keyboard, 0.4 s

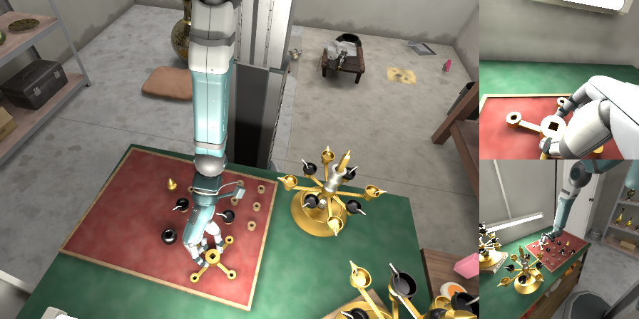R -46 668 244, 37 86 -36, -70 0 -71, 17, tips 15 24 124, 15 69 125, 6 43 71. Base. Camera 700, 3 77 64, 100 -3 0

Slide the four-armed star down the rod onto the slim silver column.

> r6 x15 index 0 -2 -1 middle 0 0 -5
